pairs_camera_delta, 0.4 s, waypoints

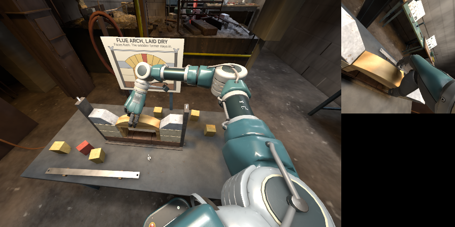R -170 20 566, -33 58 75, -16 75 -64, 76, tips 15 2 125, 24 93 126, 6 93 125, -10 41 60, -22 41 55. Base. Camera 682, 0 -66 -75

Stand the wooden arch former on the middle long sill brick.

position x=-27 y=-26 z=-55 rotation rx=-1.8 ry=+19.8 rz=+16.1 grip=+6 thumb thumb_x=+0 thumb_y=-4 thumb_z=+0 index index_x=+0 index_y=+2 index_z=+0 middle middle_x=+0 middle_y=+3 middle_z=+0 ring ring_x=+0 ring_y=-1 ring_z=+6 little little_x=+0 little_y=-1 little_z=+3 | base forward=+0 left=+0 turn_left=+0.0
